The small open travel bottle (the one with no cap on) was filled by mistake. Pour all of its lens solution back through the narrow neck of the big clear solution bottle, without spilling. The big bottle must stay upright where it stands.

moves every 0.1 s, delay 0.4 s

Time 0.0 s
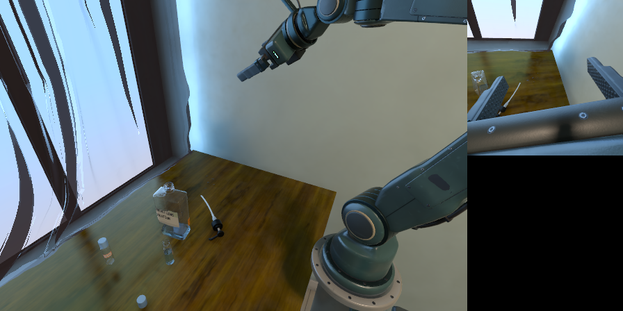C531 R513531404446550568552456574110

hold
R498501499500499500500
R494502497501497500500
R487506493502493500500
R479509488503490499496
R470514483504485499500
R461518477504481499493
R454525472504478500500
R449531469503476500491
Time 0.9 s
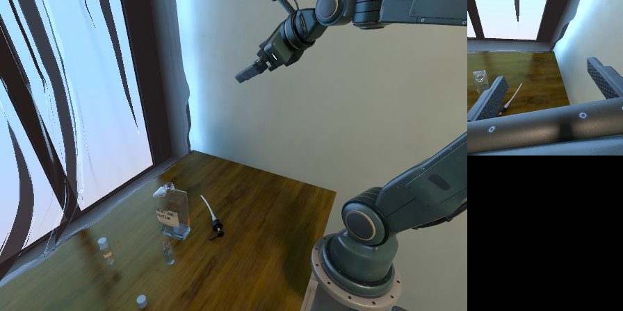C531 R510531402443550566549455575110

R450536468501476501500
R451540468499477501491
R455544469497480501500
R459549470495482500492
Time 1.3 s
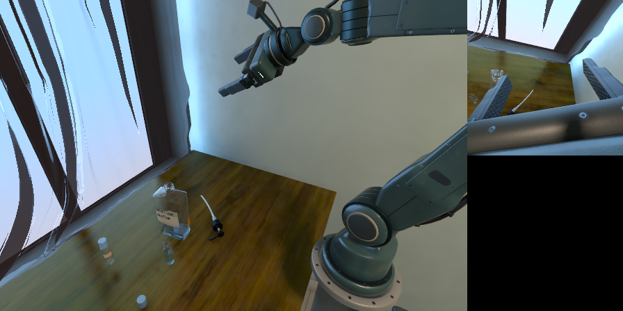C531 R496538394430547554529451582099

R465553473493484500500
R469556475492486500493
R475558479490490499500
R480561480489492498497
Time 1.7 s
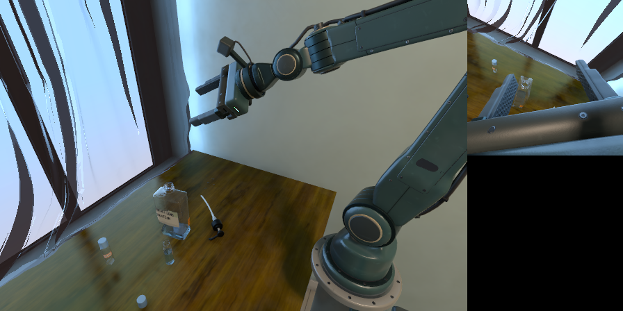C531 R477554382417547530504451587081

R486564484488495498500
R491566486487497497500
R496567489487500496500
R500567492487502495500
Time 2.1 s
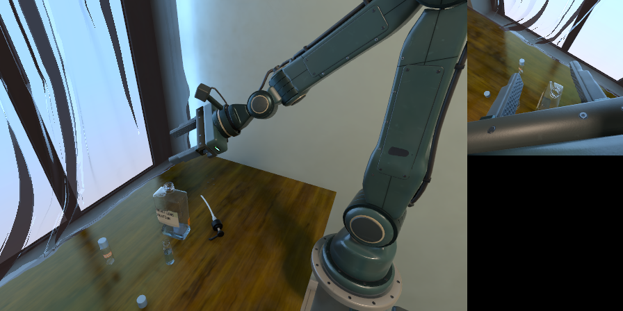C531 R465575372413549509487460591066

R504567494488505495500
R507565496488506494500
R510560497490506494500
R510551499491506495500
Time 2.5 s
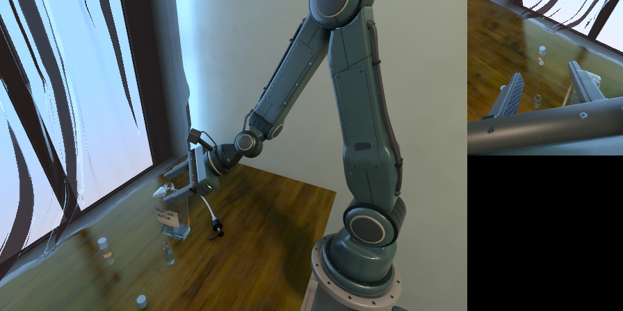C531 R460601366415553497482477595063

R509538500494505496500
R506525501496503497500
R503513501498501498500
hold
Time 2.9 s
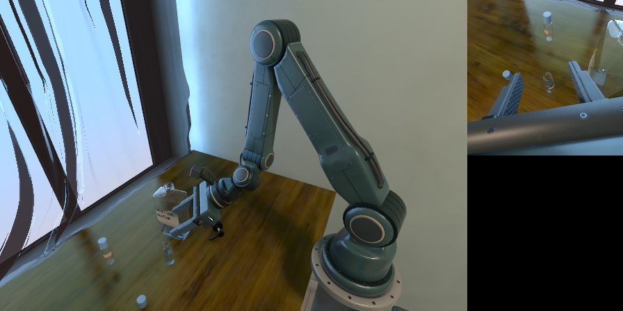C531 R463626364419558494487493599063

R501501500
hold
hold
R496504499
